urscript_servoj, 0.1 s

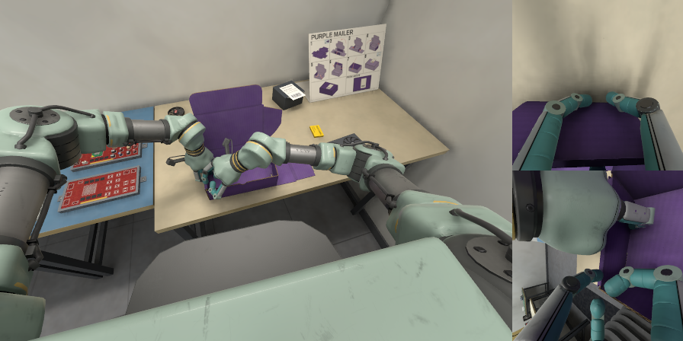R joints 53 28 -75 111 -139 59 -1, 448 70 92, 19 71 -68, -39 -58 -71, 10, tips 0 1 145, 17 9 108, -16 10 108. L joints 86 16 -118 81 -113 70 84, 534 85 16, 5 1 -100, 82 57 5, 23, tips 0 23 146, 13 -11 147, -16 -9 142. Torso joints 444. Base. Head -13 55. Camera 91 -16 629, 56 -13 -82, -22 -98 0
servoj([0.9248, 0.4832, -1.3072, 1.9347, -2.4265, 1.0337, -0.0109]) # right
rq_move(237) # right
set_thumb([0.000, 0.001, 0.145]) # right
set_index([0.017, 0.009, 0.108]) # right
set_middle([-0.016, 0.010, 0.108]) # right
servoj([1.5003, 0.2767, -2.0675, 1.4213, -1.9660, 1.2260, 1.4595]) # left
rq_move(214) # left
set_thumb([0.000, 0.023, 0.146]) # left
set_index([0.013, -0.011, 0.147]) # left
set_middle([-0.016, -0.009, 0.142]) # left
set_torso([0.444])
set_base([0.000, 0.000, 0.0000])
set_head([-0.2214, 0.9639])

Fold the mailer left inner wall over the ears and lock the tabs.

servoj([0.8992, 0.4862, -1.3256, 1.8896, -2.4111, 1.0207, -0.0353]) # right
rq_move(218) # right
set_thumb([0.000, 0.016, 0.136]) # right
set_index([0.016, 0.009, 0.108]) # right
set_middle([-0.016, 0.009, 0.108]) # right
servoj([1.4927, 0.2720, -2.0670, 1.4047, -1.9612, 1.2222, 1.4488]) # left
rq_move(213) # left
set_index([0.015, -0.014, 0.148]) # left
set_middle([-0.014, -0.008, 0.141]) # left
set_torso([0.443])
set_base([0.000, 0.000, -0.0003])
set_head([-0.2195, 0.9627])
